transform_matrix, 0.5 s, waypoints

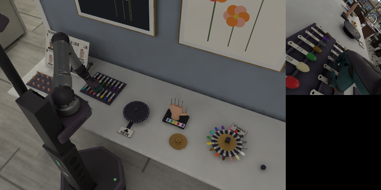R 424 174 15, -1 0 -100, 8 -100 0, 5, tips 18 32 106, 18 62 108, 6 43 74, -10 40 66, -21 39 60. Base. Camera -384 -880 1501, 50 39 -78, 57 -82 -4
matrix: 0.997 0.081 -0.008 0.424 0.081 -0.997 0.003 0.174 -0.008 -0.003 -1.000 0.015; gripper: 0.005; thumb: 0.018 0.032 0.106; index: 0.018 0.062 0.108; middle: 0.006 0.043 0.074; ring: -0.010 0.040 0.066; little: -0.021 0.039 0.060
base: 0.000 0.000 0.000

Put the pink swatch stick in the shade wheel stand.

matrix: 0.997 0.081 -0.007 0.424 0.081 -0.997 0.004 0.175 -0.007 -0.004 -1.000 0.013; gripper: 0.000; thumb: 0.018 0.037 0.106; index: 0.019 0.057 0.108; middle: 0.006 0.044 0.074; little: -0.021 0.039 0.059
